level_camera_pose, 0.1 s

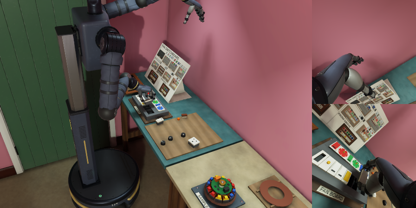R -24 961 1417, 23 96 -14, 90 -16 41, 36, tips 15 23 124, 24 74 125, 6 74 125, -10 43 56, -22 42 51. L 236 482 1551, 0 100 0, -91 0 -41, 96, tips 15 12 123, 21 -106 124, 4 -106 125, -13 -107 122, -28 -104 102. Base. Camera 1853, 2 57 82, 100 -3 0
R494740604523596486590484541036t500500500i500500500m500500500r500500500l500500500 L559620638500600500409500459096t500500500i500500500m500500500r500500500l500500500 B500500500

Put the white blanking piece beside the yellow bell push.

R491743607524596487588484545022t502528491i499485497m500486496
